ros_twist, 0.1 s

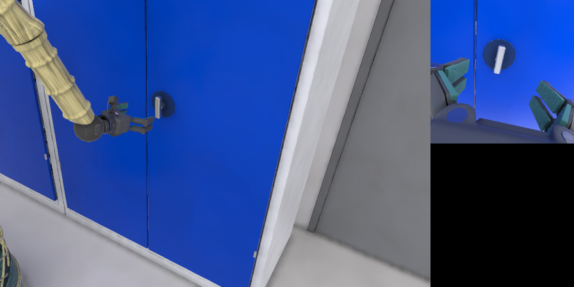R 825 -83 1021, 74 63 -25, 63 -77 -8, 112. Camera 672 -1269 1723, 30 77 -56, 95 -30 9

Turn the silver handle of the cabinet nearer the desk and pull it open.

twist: {linear: {x: 0.042, y: 0.025, z: -0.050}, angular: {x: 0.24, y: -0.50, z: 0.17}}
gripper: {position: 0.112}
